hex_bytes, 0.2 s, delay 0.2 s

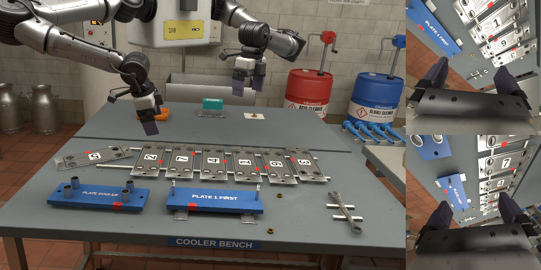R -131 346 906, 24 94 24, -6 -23 97, 94. L 160 263 1015, 0 100 0, 70 0 72, 94. Base. Camera 606, 2 39 92, 100 -5 0

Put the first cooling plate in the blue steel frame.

6747E28D27B68484EC000800800800800800800000800800800
